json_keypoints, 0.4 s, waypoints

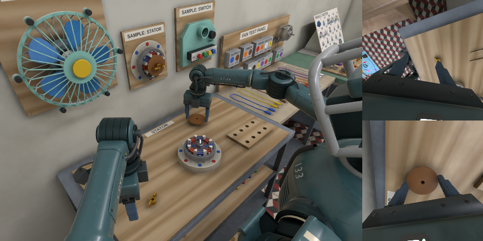R 621 -147 43, 0 0 -100, -87 -50 0, 76. L 371 329 158, 0 0 -100, 87 -50 0, 70. Base. Camera 39 463 642, 60 -54 -59, -67 -74 -1
{"right": {"points": [621.6, -147.5, 163.4, 663.2, -123.5, 43.3, 579.6, -171.4, 43.4]}, "left": {"points": [371.0, 328.8, 278.4, 410.2, 306.3, 158.5, 332.2, 351.5, 158.4]}, "base": [0.0, 0.0, 0.000]}

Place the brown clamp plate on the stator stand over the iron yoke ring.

{"right": {"points": [592.2, -118.6, 224.1, 628.5, -95.4, 104.1, 555.8, -141.9, 104.1]}, "left": {"points": [370.8, 328.7, 278.4, 410.1, 306.3, 158.4, 332.0, 351.5, 158.3]}}
